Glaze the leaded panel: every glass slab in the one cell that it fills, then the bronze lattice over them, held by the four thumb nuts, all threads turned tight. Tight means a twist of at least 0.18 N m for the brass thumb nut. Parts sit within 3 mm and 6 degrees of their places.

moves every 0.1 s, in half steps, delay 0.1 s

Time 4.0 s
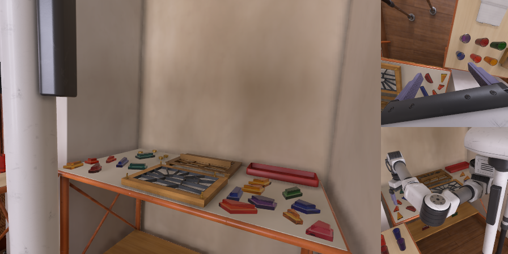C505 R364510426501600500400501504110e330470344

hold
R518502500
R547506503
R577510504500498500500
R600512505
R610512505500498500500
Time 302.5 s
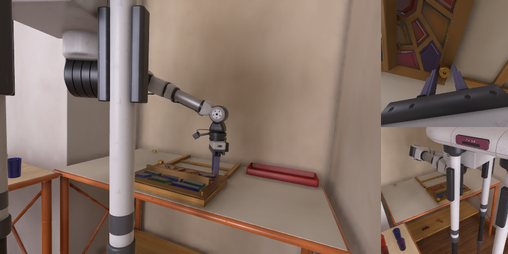C505 R530567451500600499496501600034e447477475

R500500500500404500500
R500500500500394500500
R500500500500392500500
R500500500500392500500
R500500500500392500500
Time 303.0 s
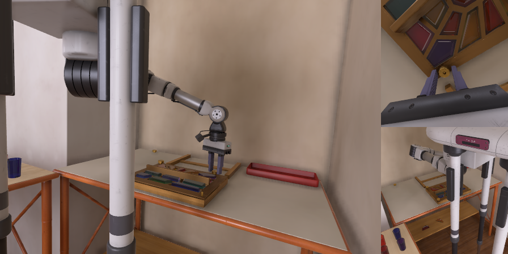C505 R530567451500600500426500567034e448476475

R500500500500392500500
R500500500500392500500
R500500500500392500500
R500498500500392500500
R500498500500392500500
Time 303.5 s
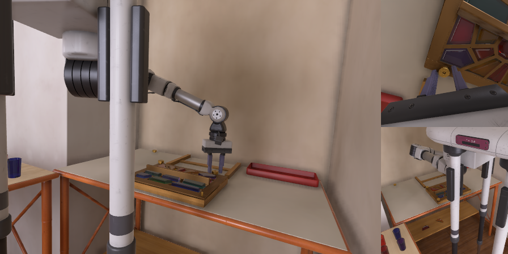C505 R530567451500600500403500476034e448475475

R500500500500392500500
R500500500500392500500e502490499
R500500500500394500500
R500500500500394500500
R500502500500392500500
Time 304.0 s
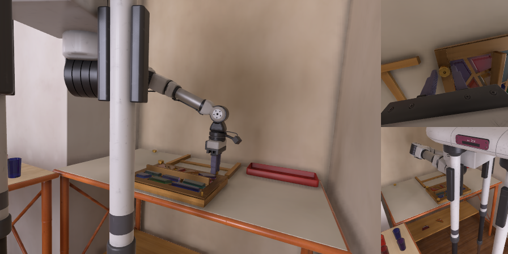C505 R530567451499600499466499406034e449473474

R500500500500392500500
R500500500500392500500
R500500500502392500500
R500500500502392500500
R500500498500392500500
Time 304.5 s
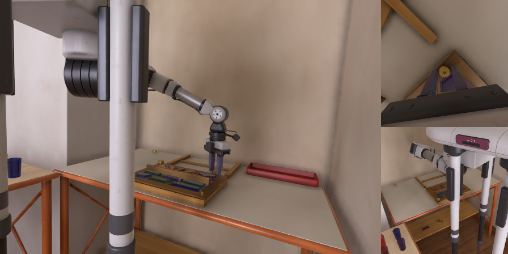C505 R530567451499600499559500420034e450472474

R500500498500392500500
R500500500500392500500
R500500500500416500500
R500500500500458500500
hold
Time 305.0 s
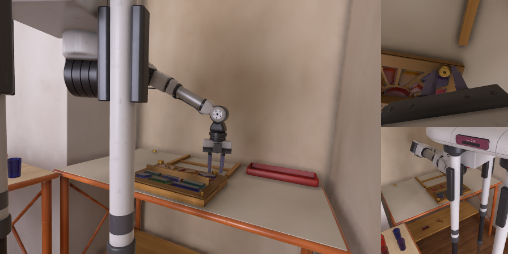C505 R530567451500600499600500499034e450470473

hold
R500500500500500500466
hold
hold
hold
hold
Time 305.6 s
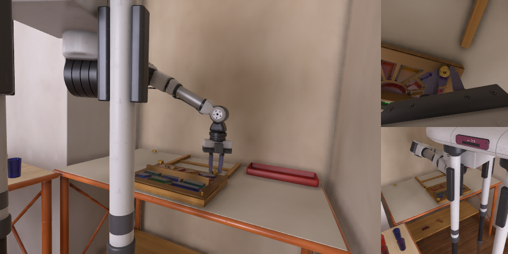C505 R530567451500600499600500504024e450470473

hold
R500500500500524500500
R500500500500566500500
R500500500500596500500
R500500500500604500500
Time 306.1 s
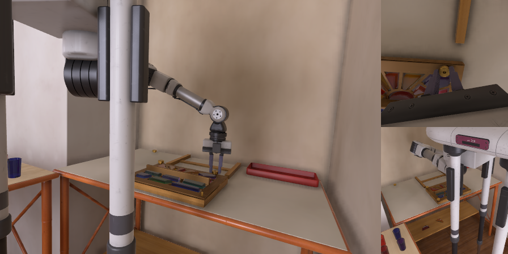C505 R530567451499600499596500474023e450470474

R500500500500606500500
R500500500500606500500
R500500500500608500500
R500500500500608500500
R500498500500606500500
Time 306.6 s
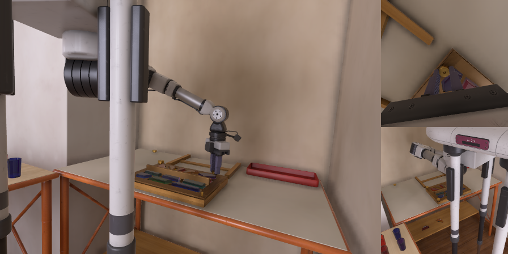C505 R530567451499600500533500406023e450472474

R500498500500606500500
R500498500500608500500
R500498498500608500500
R500498498500606500500
R500498498498606500500
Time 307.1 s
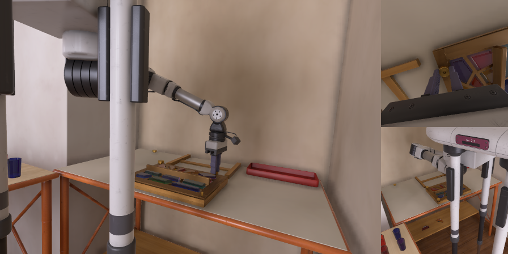C505 R530567452500600500441500420023e449474474

R500498498500608500500
R500498498500608500500
R500498498500606502500
R499498498500606502500
R499498498500608502500
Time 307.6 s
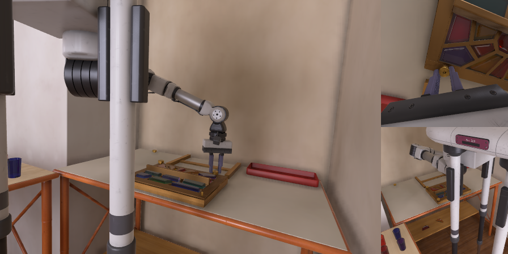C505 R530567452500600500400500503023e448475475

R499498498498610500500
R499498498498586500500
R500498500500544500500
hold
hold
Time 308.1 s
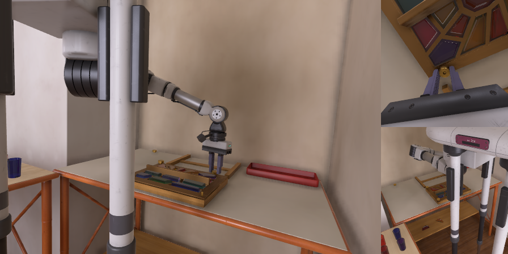C505 R530567451500600499424501565025e448476475

R500500500500502500510
R500500500500502500509
hold
hold
hold
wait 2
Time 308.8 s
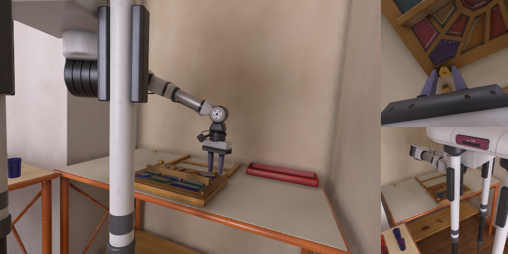C505 R530567451500600499424500565034e448476475

hold
R500472502
R496446507
R478442532500498500500
R459456560500494500500
R446476580500490500500
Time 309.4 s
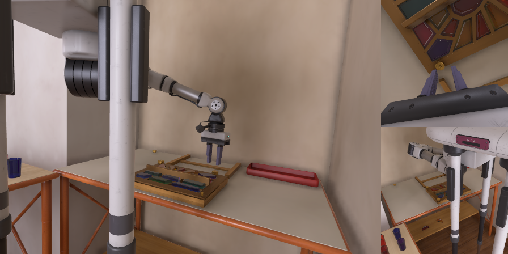C505 R527557456500600499424500565034e444471474

R440492589500486502500
R437500592500484502500
R437500594502484500500
R437500592502484500500
R437500592500482500500
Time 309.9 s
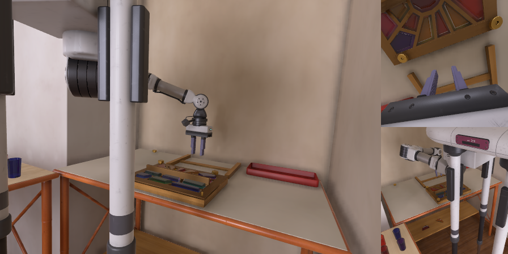C505 R511555479500600500416500554034e426469474

R437502592500482500500
R437500592500484500500
R437500592502484500500
R437500592502482500500
R439500593500482500500
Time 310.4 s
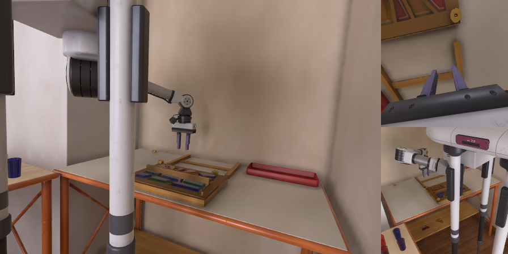C505 R494556503500600500409500540034e414471472

R439498593500484500500
R437500592502484500500
R437500592502484500500
R437500592500484500500
R440500591500488500500
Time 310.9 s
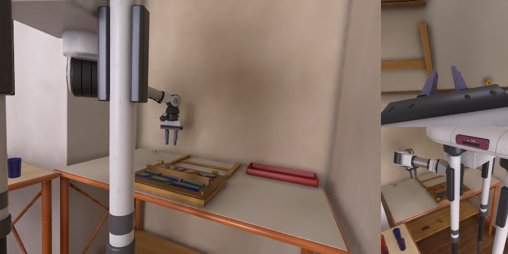C505 R478555528500600500403500526034e409475472

R449500576502492500500
R462500559
R478500532
R493500513
hold
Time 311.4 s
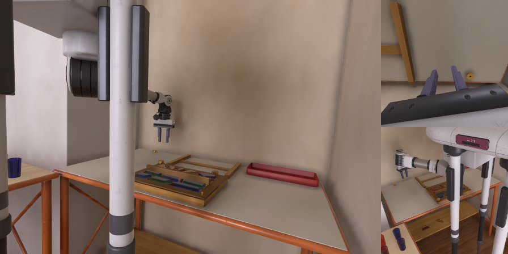C505 R467556543500600500402500521034e412479473

hold
hold
B506505501
B514512502
R498502501 B518516502
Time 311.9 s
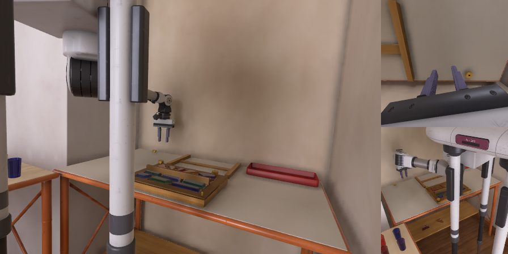C505 R466555545500600501402500521034e412479474

B514512502
hold
hold
hold
hold
